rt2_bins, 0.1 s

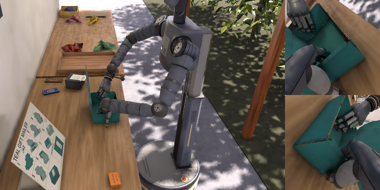R 503 -116 33, 50 5 -87, 2 100 6, 9, tips 15 30 124, 21 53 125, 4 53 123, -12 54 121, -26 53 109. L 485 113 16, 8 -2 -100, 4 100 -2, 90, tips 15 6 125, 20 -98 126, 5 -99 125, -12 -99 121, -28 -98 106. Base. Camera 565 1479 1062, -18 -83 -53, -98 19 5

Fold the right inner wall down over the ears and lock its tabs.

0 128 128 126 122 139 129 255 128 127 128 128 129 128 128 128 128 128 128 128 128 128 128 128 128 128 128 128 128 56 128 128 128 128 128 128 128 128 128 128 128 128 128 128 128 128 128 128
